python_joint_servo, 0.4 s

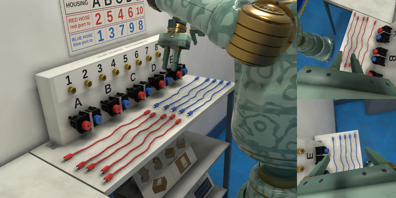R joints 130 66 -132 116 -144 119 -85, 412 -453 251, 0 -50 -87, -100 0 0, 110. L joints 114 -19 -113 68 -112 125 -54, 408 -53 250, 0 50 -87, 100 0 -1, 27. Torso joints 356. Base. Camera -52 820 554, 49 -77 -40, -86 -51 -6
right.servo_j([2.274, 1.160, -2.308, 2.018, -2.516, 2.073, -1.485])
right.gripper.move(0.110)
left.servo_j([1.981, -0.339, -1.965, 1.190, -1.952, 2.188, -0.947])
left.gripper.move(0.027)
torso.move(0.356)
base.move(0.000, 0.000, 0.000)

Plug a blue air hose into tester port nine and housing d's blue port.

right.servo_j([2.276, 1.158, -2.308, 2.023, -2.517, 2.077, -1.482])
left.servo_j([1.982, -0.332, -1.961, 1.201, -1.953, 2.186, -0.940])
base.move(0.038, -0.060, -0.057)
